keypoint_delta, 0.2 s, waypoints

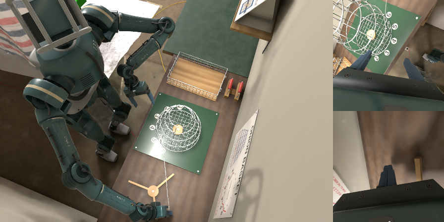R 49 1258 47, 65 76 1, -76 65 -8, 0. L -82 1131 565, 38 85 -35, -91 41 1, 90. Base. Camera 1297, 3 91 42, 100 -3 0

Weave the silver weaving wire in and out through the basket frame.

R498503501511491497490509495 L500500499500500501500500500
